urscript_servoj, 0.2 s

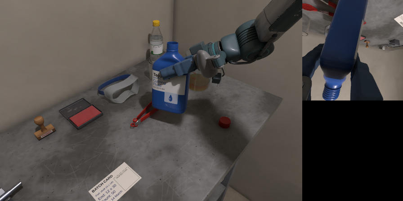R joints 27 44 103 102 46 -129, 712 -145 206, 77 41 -50, -36 91 20, 63. Torso joints 332. Camera 357 268 548, 55 -54 -63, -72 -70 -3
servoj([0.4648, 0.7607, 1.8053, 1.7836, 0.8105, -2.2508])
rq_move(75)
set_torso([0.332])

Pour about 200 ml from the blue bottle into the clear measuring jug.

servoj([0.4673, 0.7524, 1.8384, 1.7237, 0.8547, -2.3847])
rq_move(102)
